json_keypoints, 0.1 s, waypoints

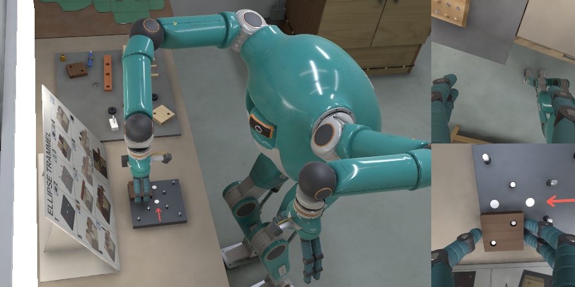R 533 27 33, -1 1 -100, 26 96 0, 60, tips 0 -40 145, 12 38 147, -12 38 146. L 353 463 238, 0 0 -100, 0 -100 0, 126, tips 0 75 145, 12 -74 147, -12 -74 147. Base. Camera 929 986 1339, -37 -57 -73, -89 46 9
{"right": {"points": [534.1, 25.8, 152.7, 522.1, -12.1, 32.5, 543.3, 65.3, 32.8], "thumb": [0.0, -39.5, 145.4], "index": [11.5, 37.8, 146.7], "middle": [-11.5, 37.9, 146.4]}, "left": {"points": [352.7, 462.7, 358.1, 352.8, 389.8, 238.0, 352.7, 535.9, 238.2], "thumb": [0.0, 75.1, 145.5], "index": [11.5, -74.1, 146.5], "middle": [-11.5, -74.1, 146.5]}, "base": [0.0, 0.0, 0.000]}

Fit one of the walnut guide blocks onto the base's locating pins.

{"right": {"points": [534.2, 26.0, 152.1, 521.5, -14.5, 32.1, 544.0, 67.7, 32.2], "thumb": [0.0, -40.8, 145.3], "index": [11.5, 41.3, 146.7], "middle": [-11.5, 41.4, 146.4]}, "left": {"points": [352.8, 462.7, 358.1, 352.9, 389.8, 238.1, 352.8, 535.9, 238.2]}, "base": [0.1, 0.3, 0.000]}
